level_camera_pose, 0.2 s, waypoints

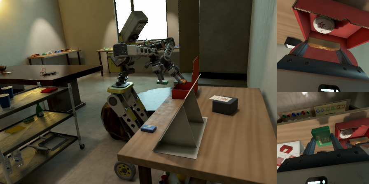R 139 374 1432, 26 96 -9, 34 0 94, 49. L 302 412 1538, 59 77 -25, 40 0 92, 89. Base. Camera 537, -2 30 96, 100 8 0
R535593608526596491534500594049 L575603635559577475540500592089 B500500500

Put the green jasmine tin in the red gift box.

R535593608526596491534500594044 L575604635559577475540500592085
